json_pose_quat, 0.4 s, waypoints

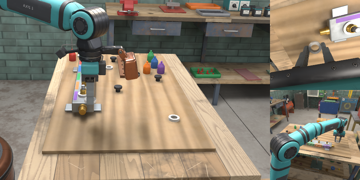R 708 -392 101, 0 0 -100, -7 100 0, 35. Camera 788 -1309 525, 5 92 -40, 100 -4 5
{"arm": {"position": [0.708, -0.392, 0.101], "rotation": [0.002, 0.034, -0.999, 0.002], "gripper": 0.035}}

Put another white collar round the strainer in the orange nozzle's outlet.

{"arm": {"position": [0.676, -0.234, 0.135], "rotation": [0.002, 0.034, -0.999, 0.000], "gripper": 0.027}}
